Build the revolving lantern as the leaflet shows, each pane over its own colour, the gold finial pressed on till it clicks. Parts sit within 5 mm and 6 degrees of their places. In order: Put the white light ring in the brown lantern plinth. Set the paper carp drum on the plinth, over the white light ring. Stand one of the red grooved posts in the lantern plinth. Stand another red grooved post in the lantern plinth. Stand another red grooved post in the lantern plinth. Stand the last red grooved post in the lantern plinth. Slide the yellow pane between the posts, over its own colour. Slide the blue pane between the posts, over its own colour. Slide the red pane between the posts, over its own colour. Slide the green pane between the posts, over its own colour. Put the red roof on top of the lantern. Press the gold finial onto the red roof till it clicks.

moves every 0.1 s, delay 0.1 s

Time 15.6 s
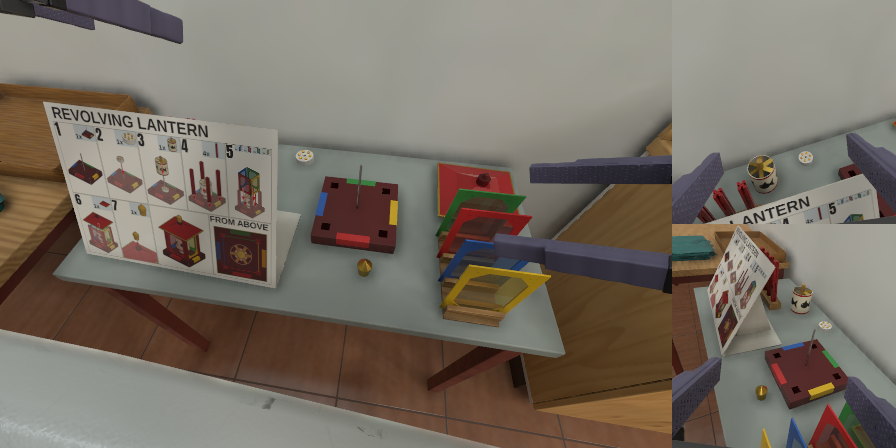C553 R551560308430550550560504580128e614582226 L438529351533553578593496463128e373550275 E512554

hold
R500496500
R500490500
R500479500
R500467500
R500459500
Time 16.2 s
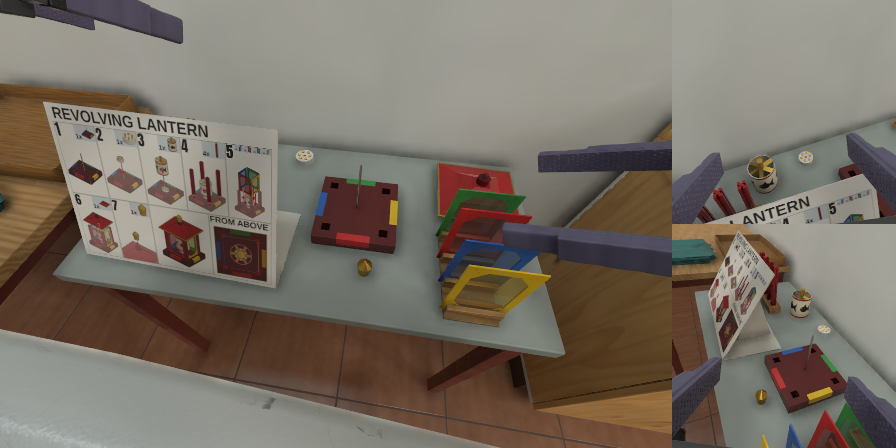C553 R551551308430551550560503580128e617576232 L438529351533553578593496463128e373550275 E512554

R500458500
R500465500
R500476500
R500487500
hold
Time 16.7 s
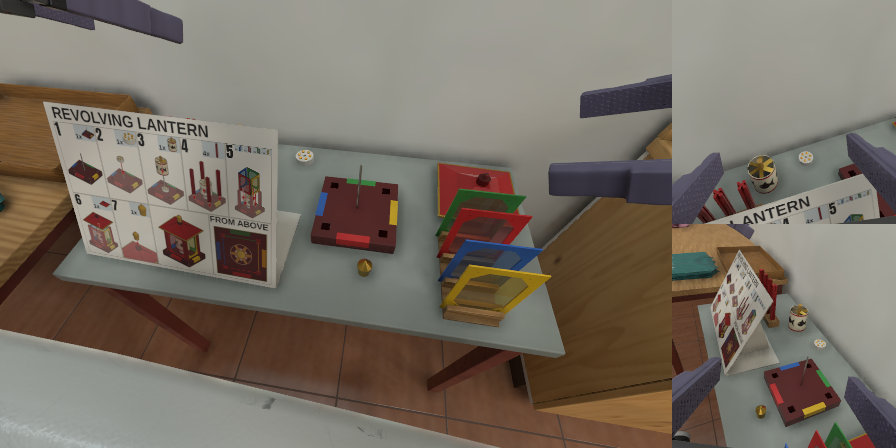C553 R551535308430551550560504580128e622564241 L438529351533553578593496463128e373550275 E512554

hold
hold
B501500503
B502500512
B504500525
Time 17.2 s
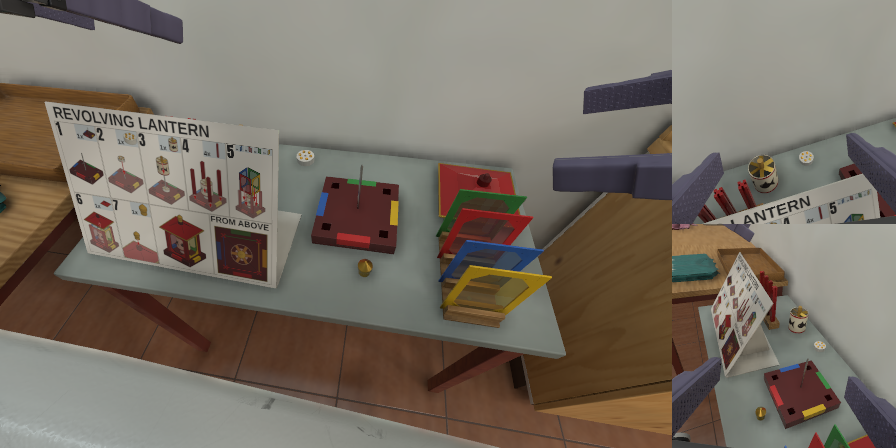C553 R551535308430550550560504580128e622564241 L438529351533553578593496463128e373550275 E512554

R499500500 L499500500 B505500537
B507500548
R499500500 L499500500 B509501557
R499500501 L499500500 B510501565
L499501500 B510501571
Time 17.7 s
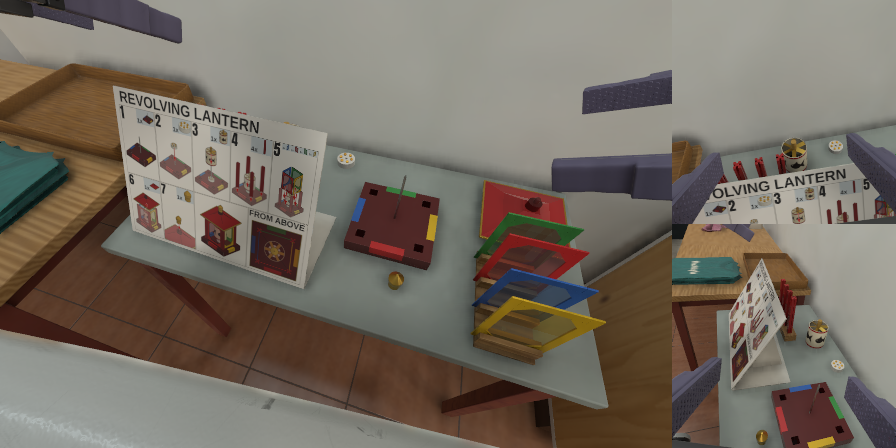C553 R551535308430550550560504580128e622564241 L438529351533553578593496463128e373551275 E512554

B511501575
B512501576
B512500575
B511500573
B510501569
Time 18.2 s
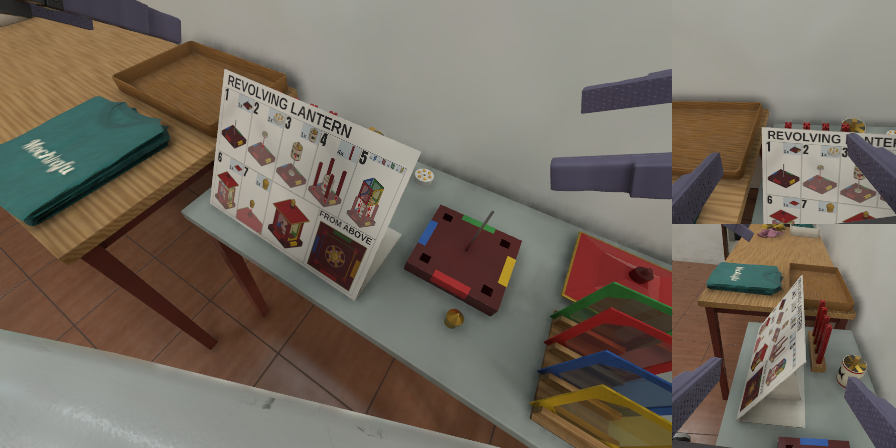C553 R551535308430551550559504580128e622564241 L438529351533553578593496463128e373551275 E512554

B509501563
B508501554
B507500544
B505500533
L501500500 B503500521
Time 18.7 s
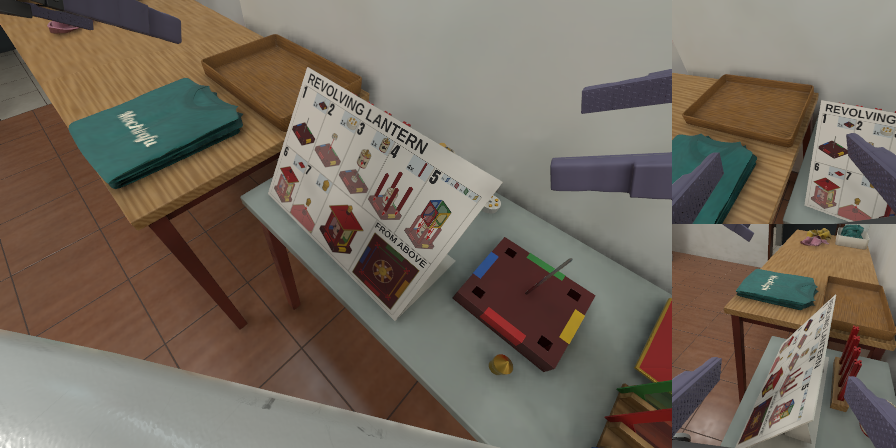C553 R551535308430551550560504580128e622564241 L438529351533553578593496463128e373551275 E512554

R501500499 B501500509
L501500500
hold
hold
R500500500
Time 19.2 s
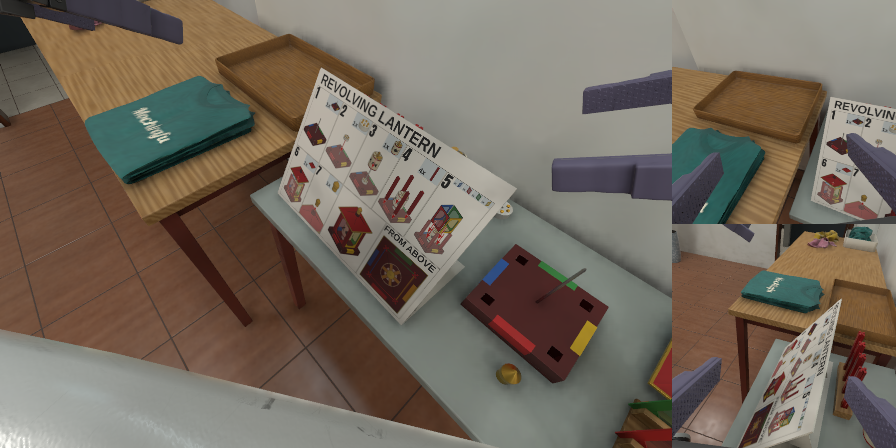C553 R551535308430550550560503580128e622564241 L438529351533553578593496463128e373551275 E512554

Re498502503
hold
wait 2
E499500
E484496
E456490
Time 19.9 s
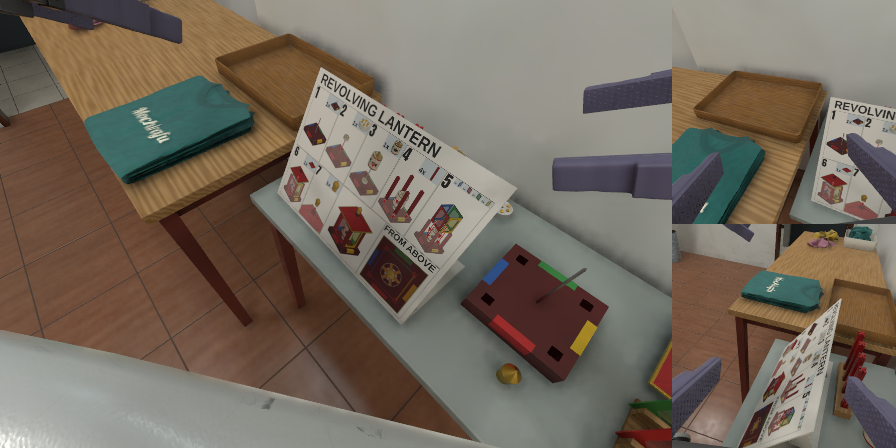C553 R550535308429551549558504581128e622565244 L437529350532553579593496464128e372550273 E511553

E421482
E393476
E380473
E385474
E408479
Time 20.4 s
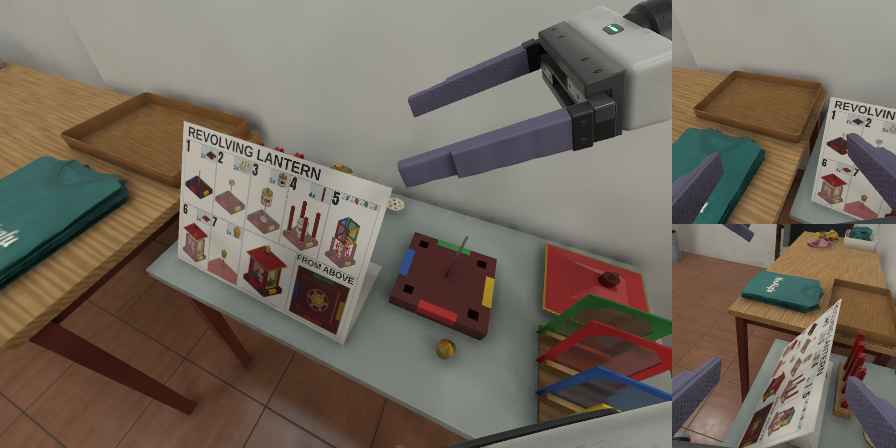C546 R506537322414551507510504599128e601567301 L387531301488553584599496516128e370552202 E481547

E443487
hold
hold
hold
hold
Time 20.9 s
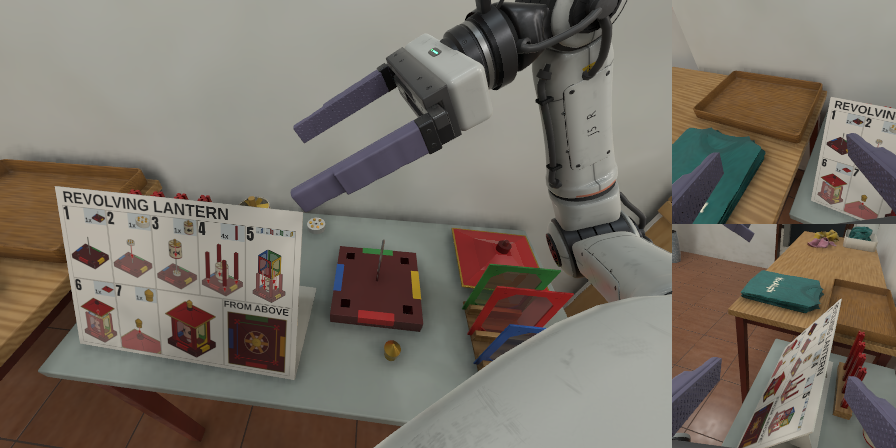C543 R488538320414550490490504599128e585568319 L376532277472553580594496535128e378553176 E470544

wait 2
R500499508500502498460
R500498518500504496460
R500501532499506493460
R501507544499509490460
R501517549499510489463
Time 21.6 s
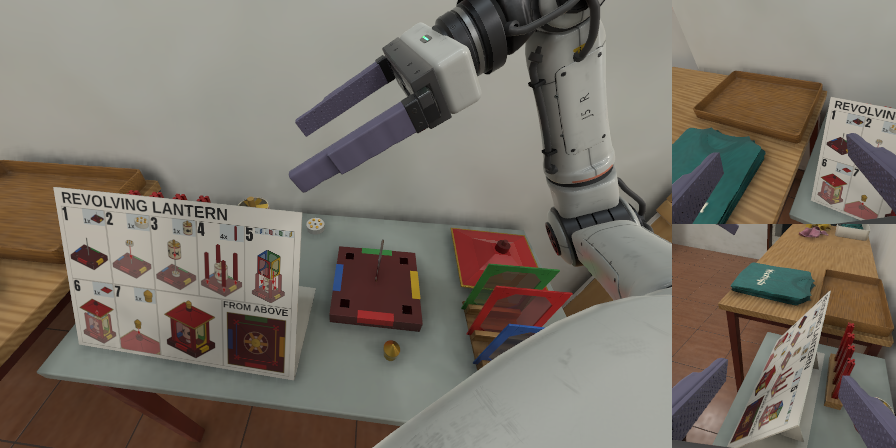C543 R488538331418557495497505600094e584561323 L376532277472553580594496535128e378553176 E470544

R501526548499510490500
R501534544499510490500
R501538540500509491500
R501541537500508492500e495507499
R501544534500508492500e495510498
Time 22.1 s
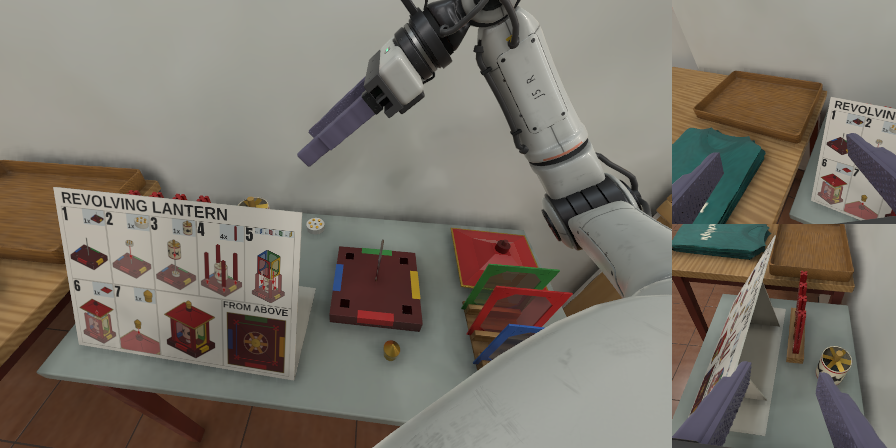C543 R488554355430571507515506599068e582560324 L376532277472553580594496535128e378553176 E470544

R501545532500507493500
R501545530500507493500
R501546528500507493500
R501547527500506494500
R501548525500505494500
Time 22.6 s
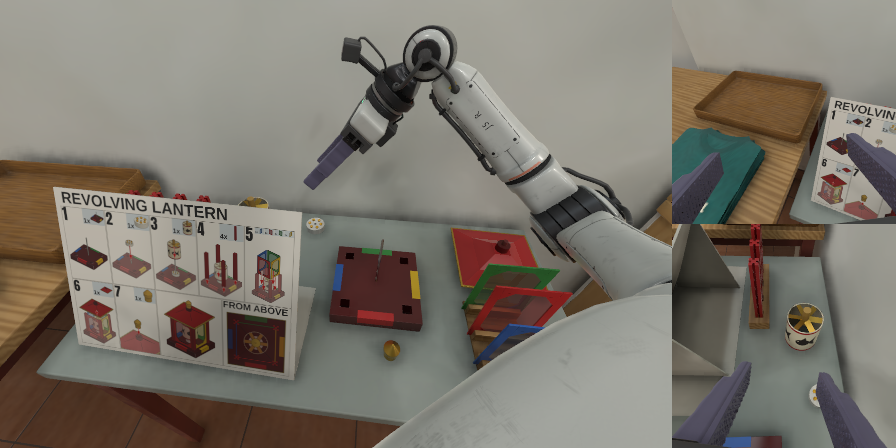C543 R489579371442580514528504596068e579565323 L376532277472553580594496535128e378553176 E470544

R501548524500505495500
R501548522500505495500
R501548521500505495500
R501547520500505495500e486513497
R501545518500505496500
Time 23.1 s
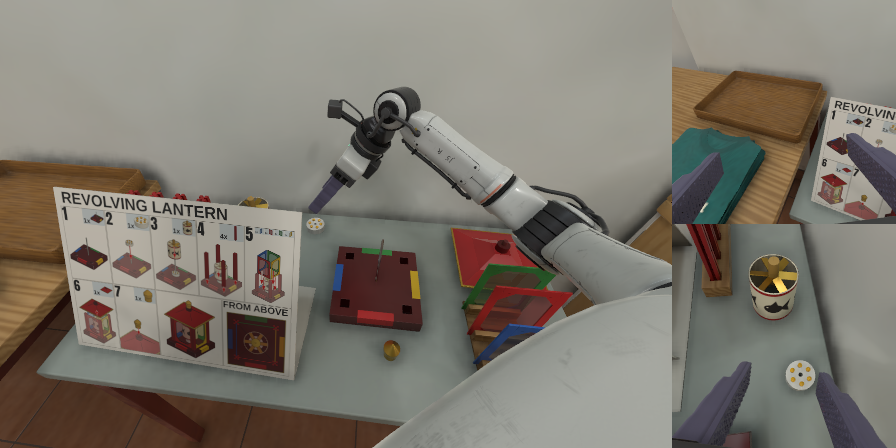C543 R489606384452586518537501593068e573571322 L376532277472553580594496535128e378553176 E470544

R500533513500503497500
R500520508500502498500
R500509504
hold
R501501500
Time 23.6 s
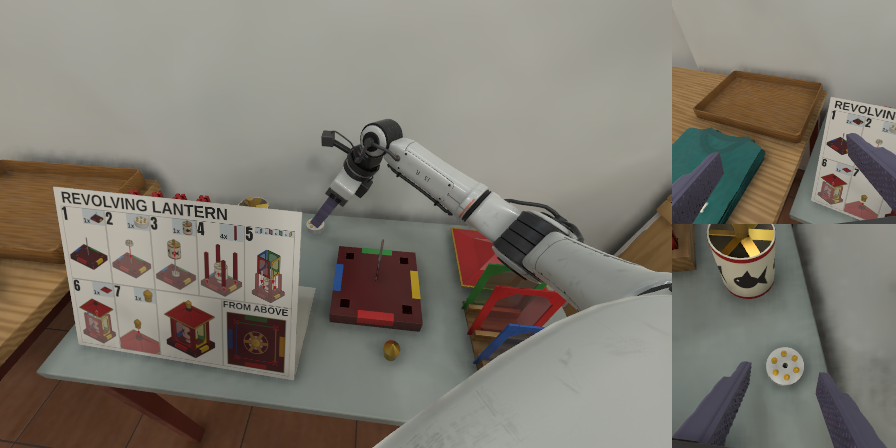C543 R489619389456588519541500591068e570573322 L376532277472553580594496535128e378553176 E470544

hold
hold
hold
R497504502500498500500
R494509503500496500500
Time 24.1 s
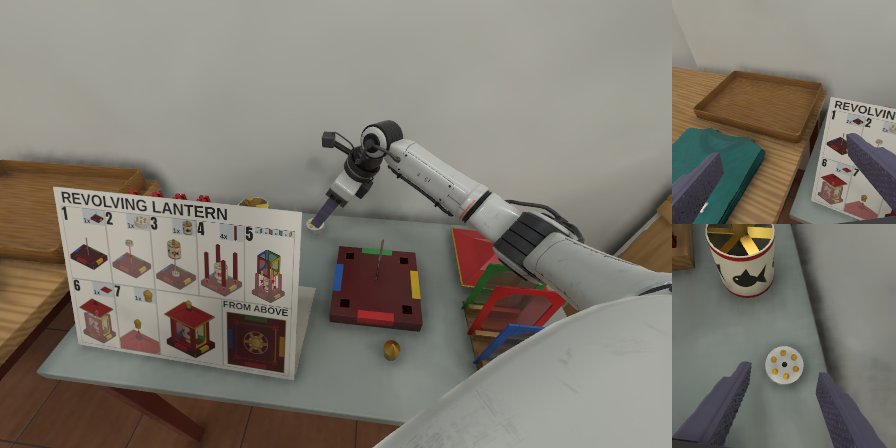C543 R489620389456588519540500592068e569573322 L376532277472553580594496535128e378553176 E470544

R490514504501494500500
R488518505501493500500
R489518505
R492515504
R495512503500500500500
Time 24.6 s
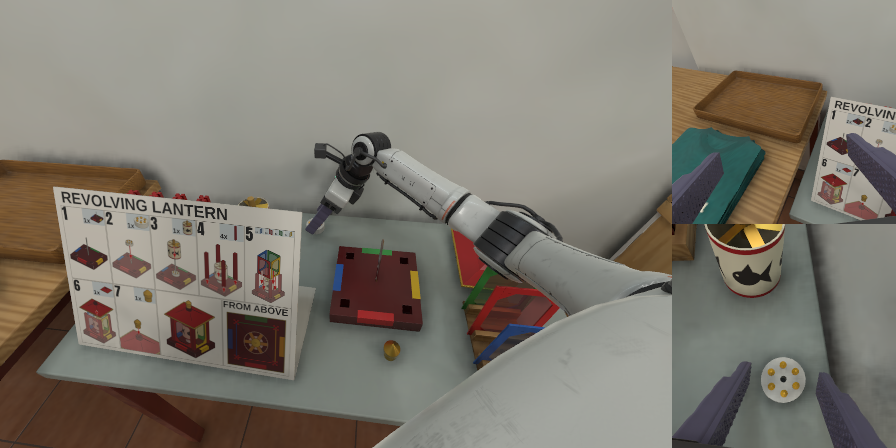C544 R484628392454588516532500595068e562574323 L376532277472553580594496535128e378553176 E470544

R495510502
hold
hold
hold
R500500500500500500468
hold
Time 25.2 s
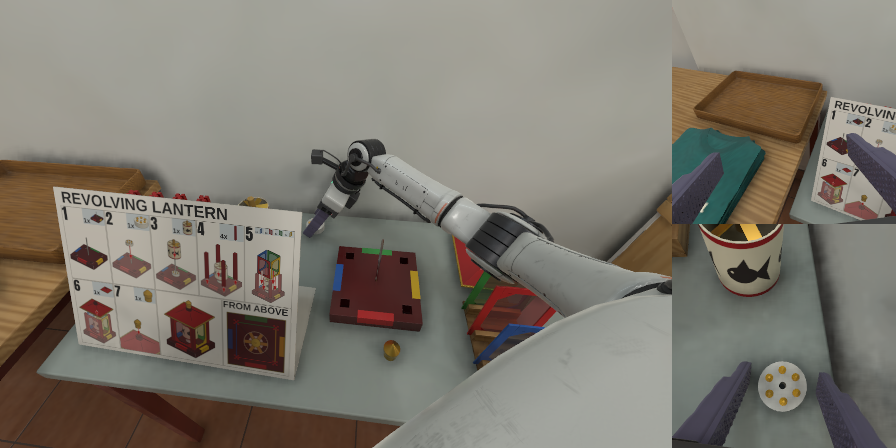C543 R483631392454587516532500595068e560574323 L376532277472553580594496535128e378553176 E470544

hold
R500500500
hold
hold
R500499500
R502495499
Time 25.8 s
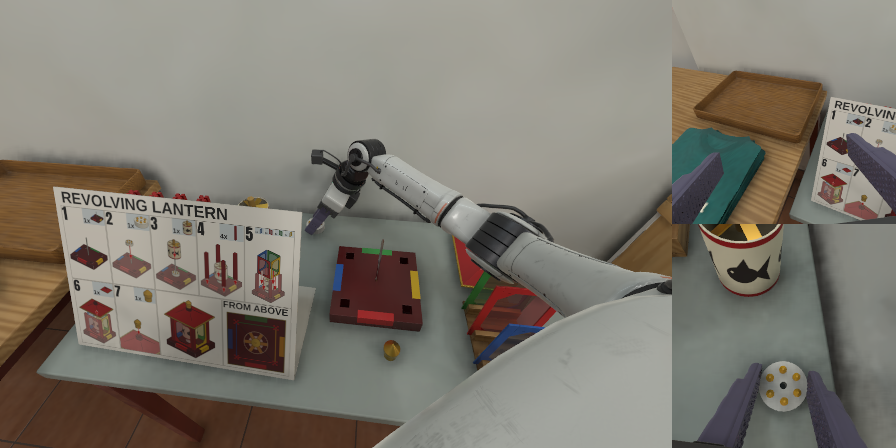C543 R483631392454587516532500595046e560574323 L376532277472553580594496535128e378553176 E470544

R505488498
R508481497
R509477497
R508480497
R506485498
